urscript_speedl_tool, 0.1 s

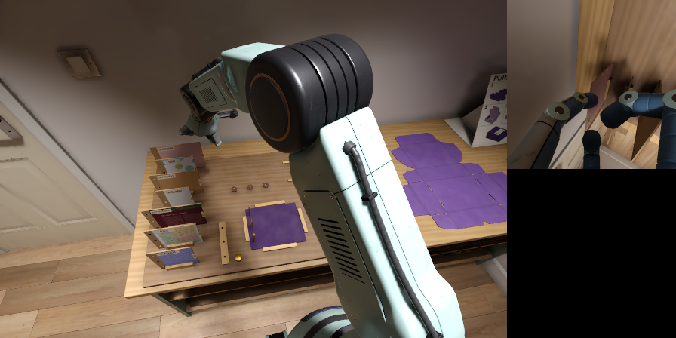R -164 539 578, -19 88 43, -26 38 -89, 9, tips 0 0 147, 16 10 108, -16 10 108. Base. Head -9 52. Camera 765, 0 78 62, 100 0 0

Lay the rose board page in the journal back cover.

speedl(in_tool([-0.191, 0.013, 0.137, 0.20, -0.21, -0.39]), a=5)
rq_move(237)
set_thumb([0.000, 0.000, 0.000])
set_index([0.000, 0.000, 0.000])
set_middle([0.000, 0.000, 0.000])
set_base([0.000, 0.000, 0.00])
set_head([0.00, 0.00])
